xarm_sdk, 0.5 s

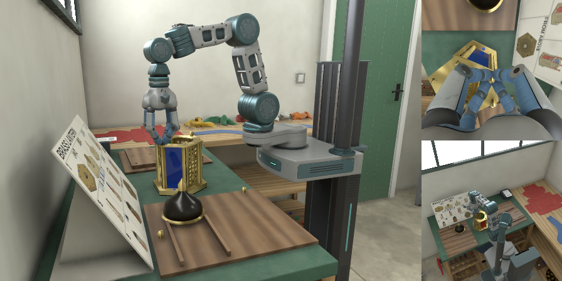R 575 110 181, 0 0 -100, 72 -69 1, 9, tips 0 -14 155, 14 0 156, 0 14 156, -14 0 156. Base. Camera 693 1013 394, -28 -93 -24, -96 30 -1
arm.set_servo_cartesian([575.2, 109.8, 180.7, 179.6, 0.0, 46.2])
arm.set_gripper_position(46)
arm.move_thumb(0.0, -13.9, 155.1)
arm.move_index(13.5, 0.0, 156.0)
arm.move_middle(0.0, 13.7, 156.2)
arm.move_ring(-14.4, 0.0, 156.0)
base.move(0.0, 0.0, 0.0)

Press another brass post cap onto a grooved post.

arm.set_servo_cartesian([574.2, 109.9, 179.6, 179.7, 0.1, 46.2])
arm.set_gripper_position(79)
arm.move_thumb(0.0, -16.8, 155.5)
arm.move_index(16.4, 0.0, 156.3)
arm.move_middle(0.0, 16.2, 156.6)
arm.move_ring(-16.9, 0.0, 156.4)
